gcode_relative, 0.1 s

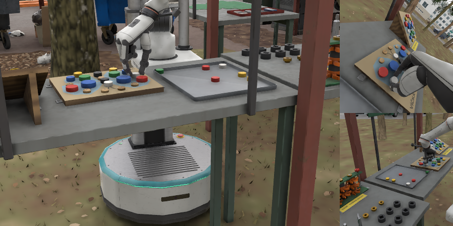R 592 -220 43, 1 0 -100, 31 -95 0, 14, tips 21 42 177, 22 89 178, 10 64 89, -15 61 79, -31 59 72. Camera 2175 -516 483, -90 24 -35, 26 97 -1

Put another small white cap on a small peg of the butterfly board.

G91 G1 X0.0 Y0.0 Z0.3 A0.0 B0.0 C0.0 S15.7
M100 (thumb) -0.1 -0.9 0.1
M100 (index) -0.1 1.0 0.2
